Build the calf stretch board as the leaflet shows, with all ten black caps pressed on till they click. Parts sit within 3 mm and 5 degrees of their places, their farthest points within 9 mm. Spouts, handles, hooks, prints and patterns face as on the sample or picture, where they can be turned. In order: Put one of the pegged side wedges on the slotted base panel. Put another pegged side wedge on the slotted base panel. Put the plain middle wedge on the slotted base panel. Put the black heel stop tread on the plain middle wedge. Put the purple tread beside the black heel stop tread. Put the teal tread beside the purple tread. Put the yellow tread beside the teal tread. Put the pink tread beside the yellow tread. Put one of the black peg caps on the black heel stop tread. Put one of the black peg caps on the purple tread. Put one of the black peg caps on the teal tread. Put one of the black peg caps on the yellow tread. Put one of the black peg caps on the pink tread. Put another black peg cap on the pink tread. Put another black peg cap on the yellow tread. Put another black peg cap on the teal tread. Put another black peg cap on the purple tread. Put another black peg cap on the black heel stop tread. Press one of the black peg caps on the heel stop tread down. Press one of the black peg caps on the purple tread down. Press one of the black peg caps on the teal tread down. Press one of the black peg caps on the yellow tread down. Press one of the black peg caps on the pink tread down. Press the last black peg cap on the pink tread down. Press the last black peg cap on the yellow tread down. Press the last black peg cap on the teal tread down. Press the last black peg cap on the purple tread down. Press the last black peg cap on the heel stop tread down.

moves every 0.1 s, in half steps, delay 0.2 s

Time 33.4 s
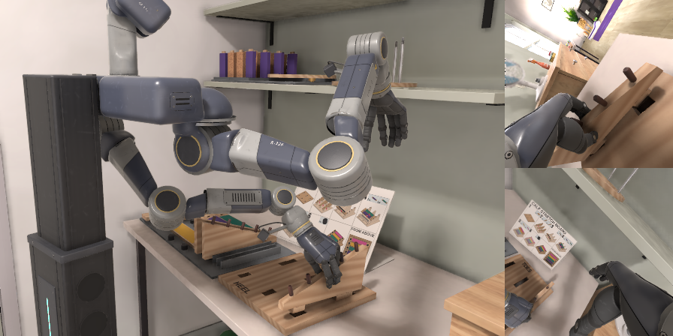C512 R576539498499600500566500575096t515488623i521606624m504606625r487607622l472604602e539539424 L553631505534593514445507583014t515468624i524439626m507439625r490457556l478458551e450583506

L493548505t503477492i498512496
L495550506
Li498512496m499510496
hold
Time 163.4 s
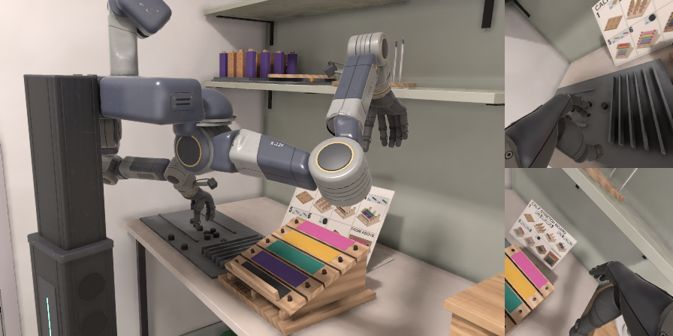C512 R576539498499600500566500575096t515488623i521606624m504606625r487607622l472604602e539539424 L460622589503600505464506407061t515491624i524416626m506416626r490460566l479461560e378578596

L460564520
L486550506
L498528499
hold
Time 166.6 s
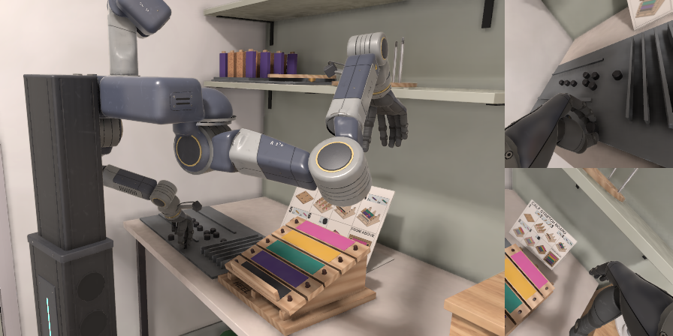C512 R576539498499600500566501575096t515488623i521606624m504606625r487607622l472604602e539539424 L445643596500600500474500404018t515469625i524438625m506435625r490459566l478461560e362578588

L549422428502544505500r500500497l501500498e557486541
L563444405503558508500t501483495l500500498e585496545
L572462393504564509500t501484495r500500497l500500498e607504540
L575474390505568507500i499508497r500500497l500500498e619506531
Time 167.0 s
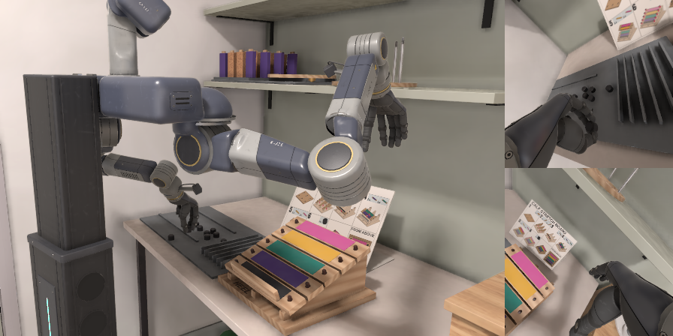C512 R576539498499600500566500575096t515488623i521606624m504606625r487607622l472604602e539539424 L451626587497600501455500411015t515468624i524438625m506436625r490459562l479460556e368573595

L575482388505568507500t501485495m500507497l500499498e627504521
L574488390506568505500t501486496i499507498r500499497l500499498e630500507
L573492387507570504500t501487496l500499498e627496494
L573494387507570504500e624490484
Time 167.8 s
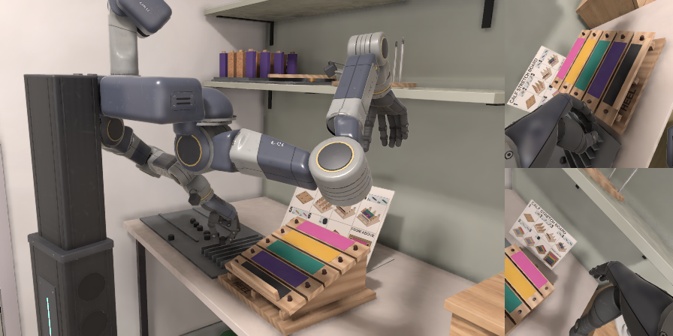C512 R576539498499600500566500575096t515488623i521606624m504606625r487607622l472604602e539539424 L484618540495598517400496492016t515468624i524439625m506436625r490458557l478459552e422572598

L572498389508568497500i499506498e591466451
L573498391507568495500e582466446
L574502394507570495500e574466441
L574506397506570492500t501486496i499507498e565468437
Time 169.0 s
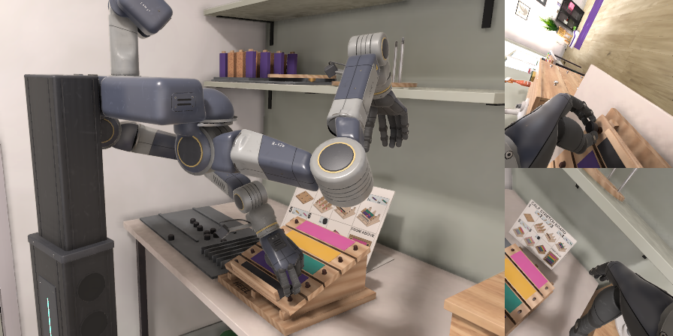C512 R576539498499600500566500575096t515488623i521606624m504606625r487607622l472604602e539539424 L525626487528594520457493590016t515468624i524439625m506436625r490457556l478458551e463559567

L498502499
L497508501
L498514504498500499500
L500518504
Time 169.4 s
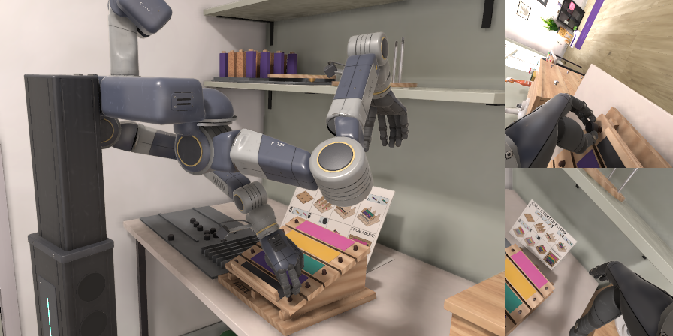C512 R576539498499600500566500575096t515488623i521606624m504606625r487607622l472604602e539539424 L525626487528594520457494590016t515468624i524439625m506436625r490457556l478458551e463560567

L502518505
L501512503
L500506500
hold
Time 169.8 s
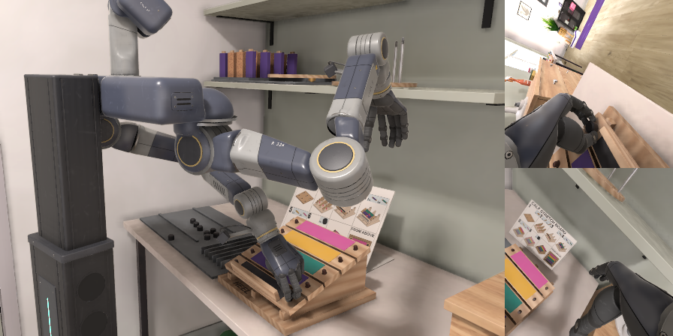C512 R576539498499600500566501575096t515488623i521606624m504606625r487607622l472604602e539539424 L526630488528594519457495590015t515468624i524439625m506436625r490457556l478458551e462562567

hold
hold
L499500502t500493498i499504499m500503499
Lt499500500i500501500m500501500
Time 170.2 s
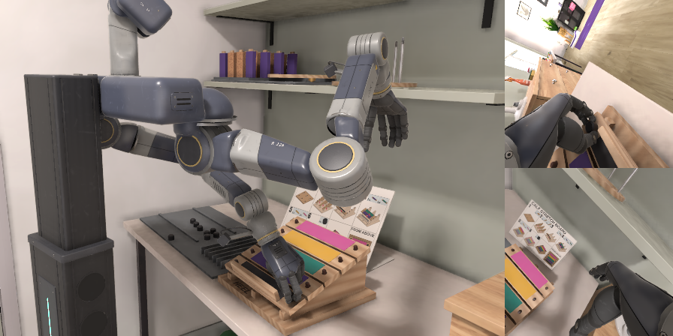C512 R576539498499600500566500575096t515488623i521606624m504606625r487607622l472604602e539539424 L526631488528594519457495590015t515468624i524439625m506437624r490457556l478458551e462562567

Lt500501500i500498500m500498500
Lt500502500i500497500m500497500
L497498501t500503500i500496500m500496500
Lt500506500i500493500m500494500r500501502l500501501
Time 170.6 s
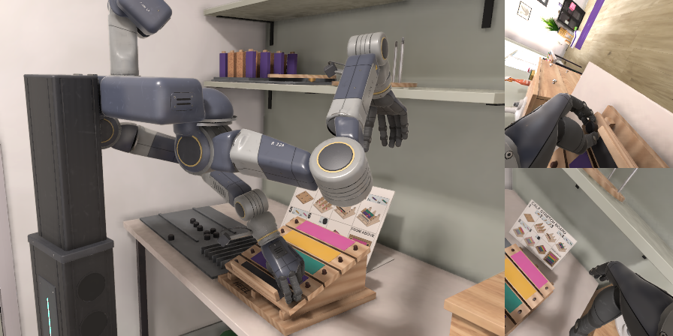C512 R576539498499600500566500575096t515488623i521606624m504606625r487607622l472604602e539539424 L526631488528594519457495590018t515470624i525438626m506436625r490457556l478458551e462562567

L495494497m500497500r500503503l500500503
L493488496i499496500r500502506l500501503
L488468494r500501504l501503504
L477450497500496500500t500501500m501500501r500500503l501502505
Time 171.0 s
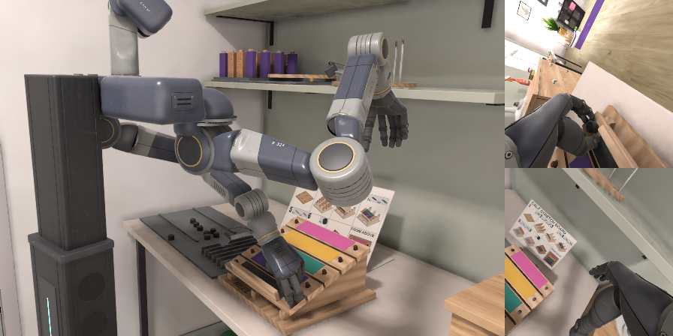C512 R576539498499600500566501575096t515488623i521606624m504606625r487607622l472604602e539539424 L526631488528594519457495590030t515475624i525431625m506430625r490459558l478459552e462562567

L452444527499478502500r500500502e486480540
L429448562495460504500r500500502e466488566
L417466590495448506500r500500502l500500502e444510577
L416486605495442506500r500500502e429526576
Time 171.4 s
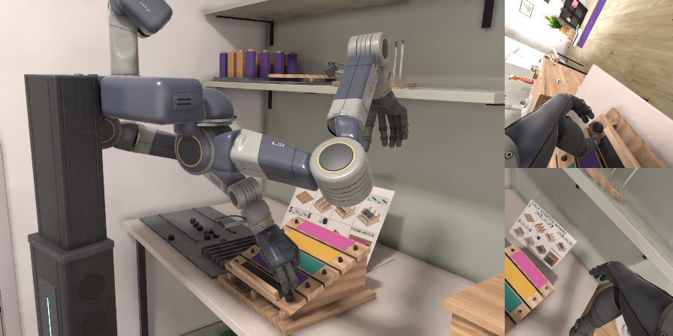C512 R576539498499600500566500575096t515488623i521606624m504606625r487607622l472604602e539539424 L521622490526594521451495587032t515476624i524430625m506430625r490460562l479461558e461559572

L416498609493440505500r500500502e418530570
L417504612493438505500e409532565
L418508613493438505500r500500501e400532558
L420512614493440505500e389528553
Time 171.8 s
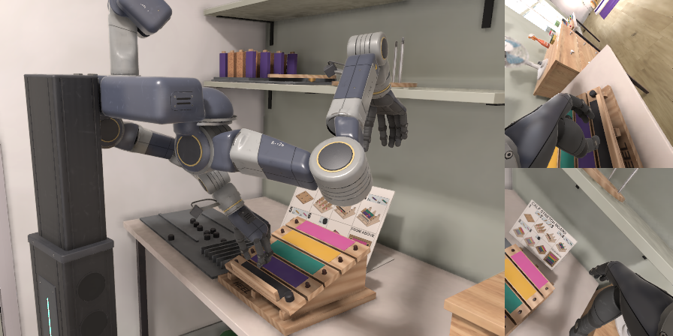C512 R576539498499600500566500575096t515488623i521606624m504606625r487607622l472604602e539539424 L503617511514596523420497560032t515477624i524430625m507430626r490460565l478461560e446563588

L420514614492440503500e379522545
L419514616493438501500e371516536
L419514616493438501500e363508525
L419516616493440501500e356500513
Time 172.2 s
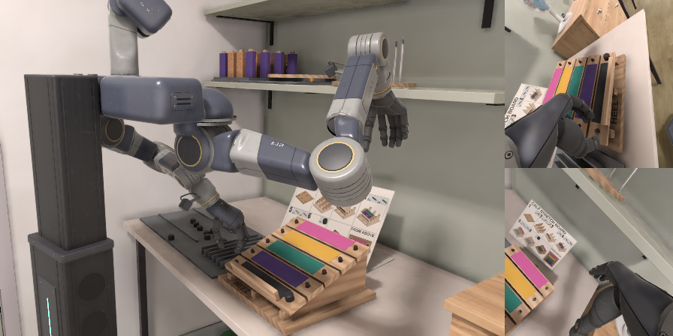C512 R576539498499600500566500575096t515488623i521606624m504606625r487607622l472604602e539539424 L486619536502598520402498519032t515477624i524430625m507430626r490460566l478461560e421569600

L417516615493440501500e355492501
L417514615492440498500e355482487
L419514616493440496500e360476474
L419514616493440496500e371474462
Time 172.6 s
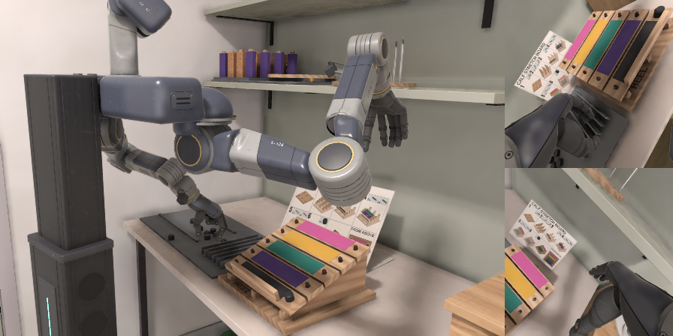C512 R576539498499600500566500575096t515488623i521606624m504606625r487607622l472604602e539539424 L469622561495599513403498474032t515477624i524430625m507430626r490460566l478461560e390569603

L417516615495440497500e387478452
L418518613496440495500e403482447
L421520612497442494500e421490445
L422524610497442492500e437498447
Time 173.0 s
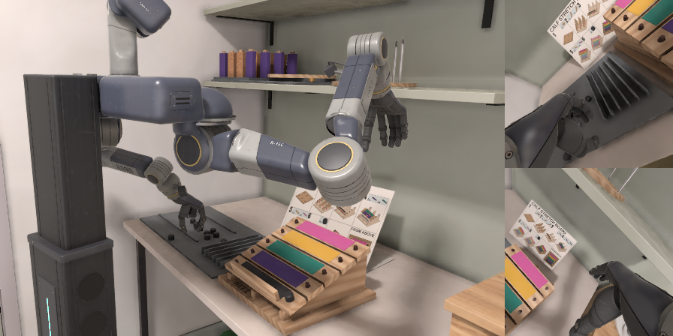C512 R576539498499600500566500575096t515488623i521606624m504606625r487607622l472604602e539539424 L451626586494600504425498434032t515477624i524430625m507430626r490460566l478461560e361564595

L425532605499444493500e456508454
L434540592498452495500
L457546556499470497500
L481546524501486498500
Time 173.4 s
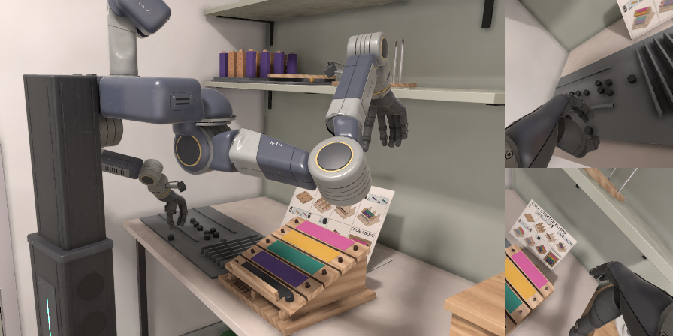C512 R576539498499600500566500575096t515488623i521606624m504606625r487607622l472604602e539539424 L434631609498600500460499408032t515477624i524430625m507430626r490460566l478461560e347563584

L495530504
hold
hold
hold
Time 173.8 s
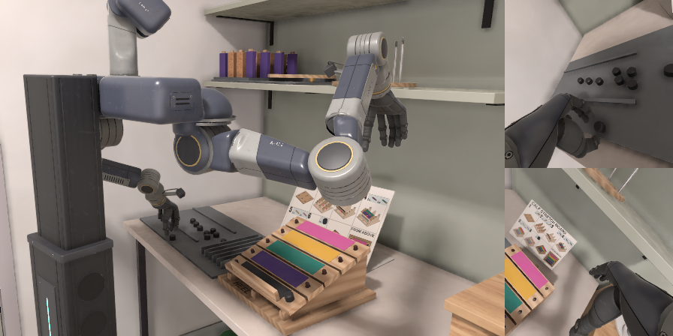C512 R576539498499600500566501575096t515488623i521606624m504606625r487607622l472604602e539539424 L429640617500600499474499404032t515477624i524430625m507430626r490460566l478461560e346568580

L507494522
L515490549e522488532
L524488580e533478549
L530484602e545474557
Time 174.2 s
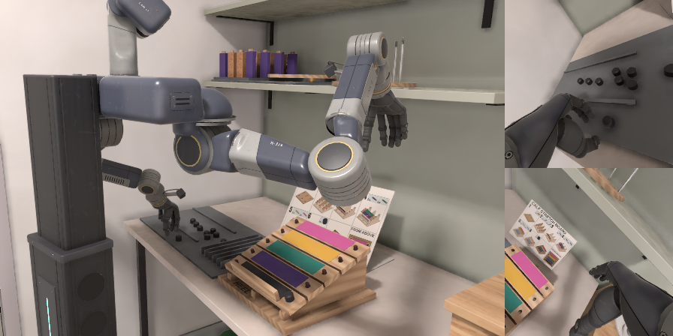C512 R576539498499600500566500575096t515488623i521606624m504606625r487607622l472604602e539539424 L429640619500600500473500404032t515477624i524430625m507430626r490460566l478461560e346568581

L535480613e553472559
L536480616e559476556
L535486613e563482549
L530496602503500499500e563488540
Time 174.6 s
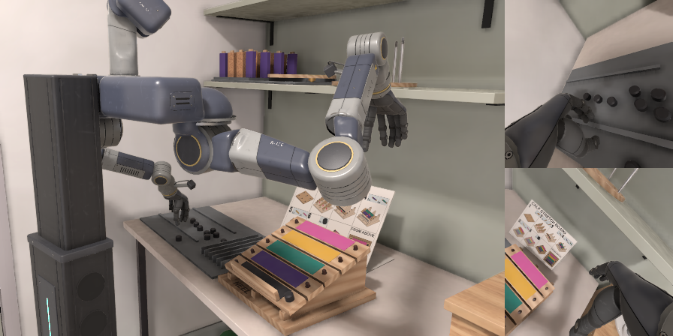C512 R576539498499600500566501575096t515488623i521606624m504606625r487607622l472604602e539539424 L436637640500600499473499404032t515477624i524430625m507430626r490460566l478461560e356563592

L520512569
L508524536
L501520512
L497508501
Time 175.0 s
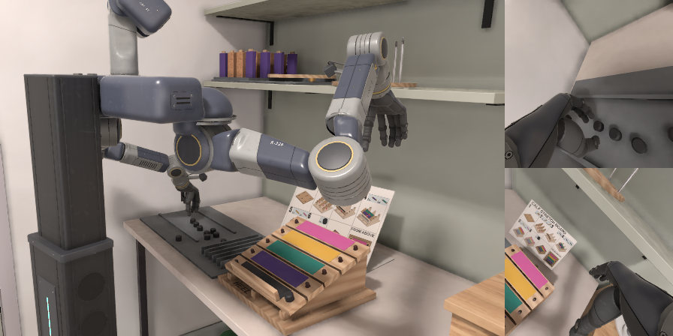C512 R576539498499600500566500575096t515488623i521606624m504606625r487607622l472604602e539539424 L443636661500600499473499404032t515477624i524430625m507430626r490460566l478461560e368560601

hold
hold
L498518499
L496534498
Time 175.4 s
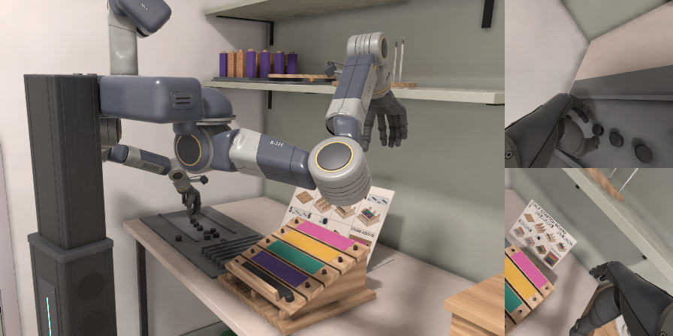C512 R576539498499600500566500575096t515488623i521606624m504606625r487607622l472604602e539539424 L443639663500600500473500404032t515477624i524430625m507430626r490460566l478461560e370562601

L496530498500502500500
L498518499
hold
hold
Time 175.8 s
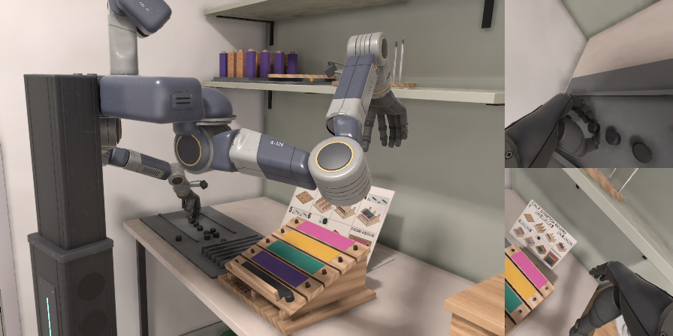C512 R576539498499600500566501575096t515488623i521606624m504606625r487607622l472604602e539539424 L443644663500600500473500404032t515477624i524430625m507430626r490460566l478461560e371565600

hold
Lt500495500i500505500m500506500
hold
Li500506500m500506500
Lt500496500i500506500m500505500
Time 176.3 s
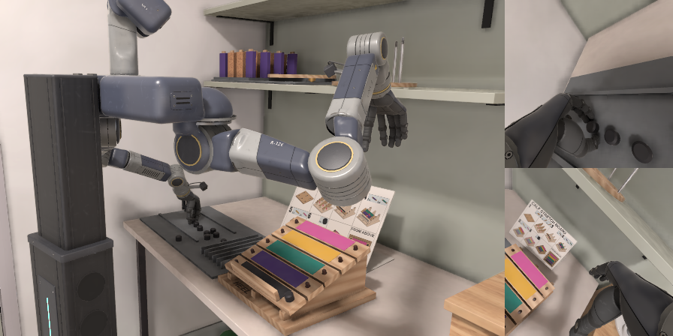C512 R576539498499600500566500575096t515488623i521606624m504606625r487607622l472604602e539539424 L443645663500600500472500404030t515476624i524431626m507431626r490460566l478461560e371565600

Lt500496500
L499492497t500501500i500501500m500501500
L499468497t501490497i499505498m499505497r500500499l500500499e495476509
L503444490t502480493i499509496m499509495r500500497l501500497
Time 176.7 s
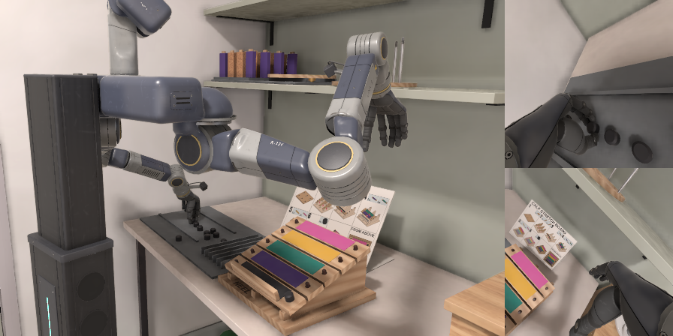C512 R576539498499600500566500575096t515488623i521606624m504606625r487607622l472604602e539539424 L443645663500600500472500404019t515472624i524437626m507438626r490460566l478461560e371565600

L520430458502506501500t502479493i499509497m499509496
L539430421504514500500t502481494i499509497r500500497l501499497
L552444396506520501500i498510497r500500497l501499497e490482502
L559460384506522501500e504494505
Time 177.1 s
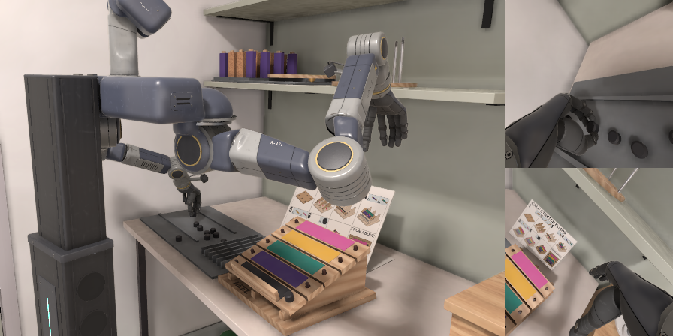C512 R576539498499600500566501575096t515488623i521606624m504606625r487607622l472604602e539539424 L445635659500600501471501404016t515469624i524438625m506440624r490460563l479461557e368560601

L564472378506522501500t502483495r500500497l500500498e517506507
L562478377507522499500t502484495l500500498e529512509
L562484377507522499500i498509497m500507497r500499497l500500498e542518511
L563486375505522498500t502485495l500499498e554524513
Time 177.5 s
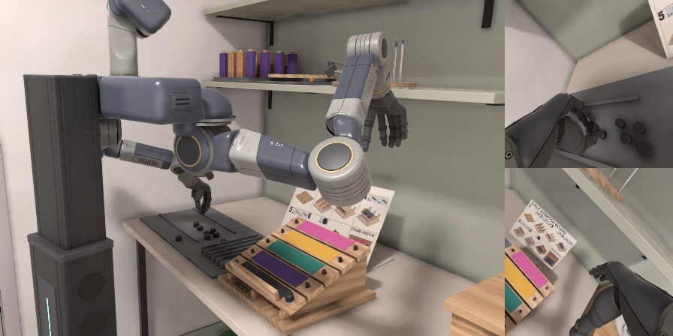C512 R576539498499600500566500575096t515488623i521606624m504606625r487607622l472604602e539539424 L458625635500600506456506410015t515469624i524438625m506440625r490460560l479460554e368559602

L563486375505522498500m500506498e566526512
L562488377505522498500t501485496r499499499l500499499e580528510
L562490377505522498500l500499499e592530505
L560490376506522497500r500499499e603530497
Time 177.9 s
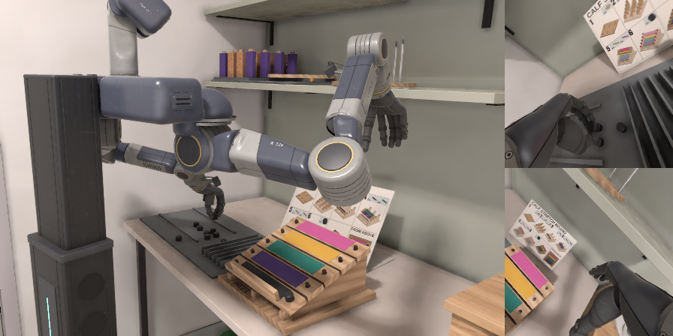C512 R576539498499600500566501575096t515488623i521606624m504606625r487607622l472604602e539539424 L470622612502599511444510418016t515469624i523438625m506440625r490459558l479460552e379563604

L560488376506524497500e611524490
L560488376506524497500t501486496i499508498r500499499e617526480
L562486377506522497500t501487496m500505498r499499499e620526468
L562488377506522497500e620520457
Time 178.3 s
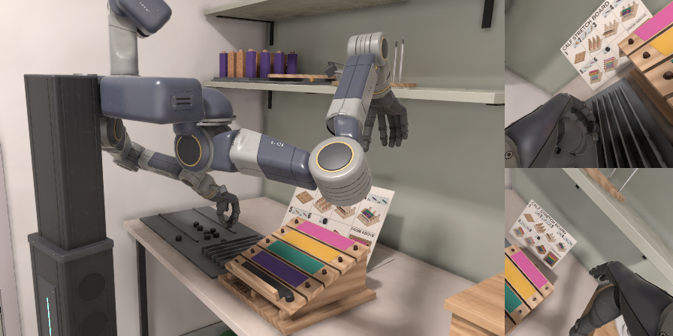C512 R576539498499600500566501575096t515488623i521606624m504606625r487607622l472604602e539539424 L486620582506599515429515431016t515470624i523438625m506440625r490458556l478458551e401570604

L560488376506522497500t501488496e615514448
L560488376505522496500t501488497i499507498r500499500e611508439
L560488376505522494500t501489497e603502432
L560488376505524494500t501488497e596496424
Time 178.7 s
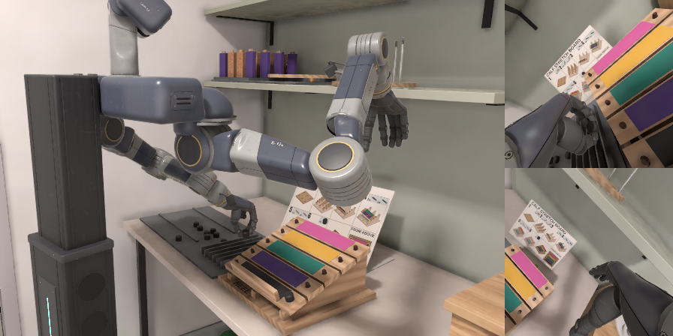C512 R576539498499600500566501575096t515488623i521606624m504606625r487607622l472604602e539539424 L500617555511598519420520444016t514470624i524438625m506440625r489458556l478458551e427574595

L560490376505524494500m500504499e587492419
L560492376504522493500e579488415
L562494377504522493500e569484412
L563498380504524493500e559484409
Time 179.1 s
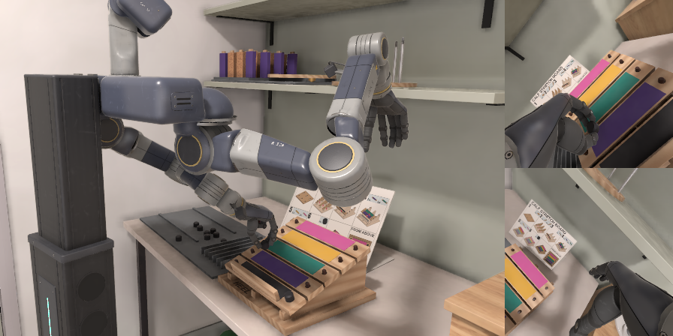C512 R576539498499600500566501575096t515488623i521606624m504606625r487607622l472604602e539539424 L514615528518596521412525459016t514470624i524438625m506440625r490457556l478458551e449574578

L564506387503522495500t501490497i499506498e546486411
L561516401503520495500e535490417
L544530442501514494500e517500446
L526538480t502490497e501508476
